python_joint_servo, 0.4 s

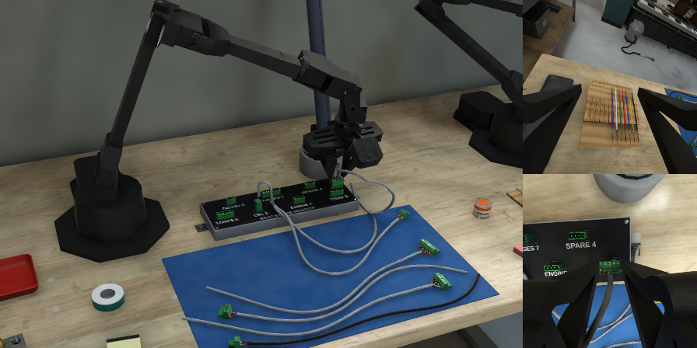R joints 77 22 91 9 68 73, 133 -34 67, -14 2 -99, 0 100 2, 24. L joints -46 -56 153 56 61 123, 281 487 193, 81 -20 -55, -3 -95 31, 66. Camera 1178 -603 785, -80 31 -52, 36 93 1
right.servo_j([1.338, 0.378, 1.584, 0.155, 1.194, 1.280])
right.gripper.move(0.024)
left.servo_j([-0.799, -0.984, 2.677, 0.969, 1.066, 2.147])
left.gripper.move(0.066)

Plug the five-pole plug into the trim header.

right.servo_j([1.335, 0.381, 1.597, 0.158, 1.181, 1.273])
right.gripper.move(0.014)
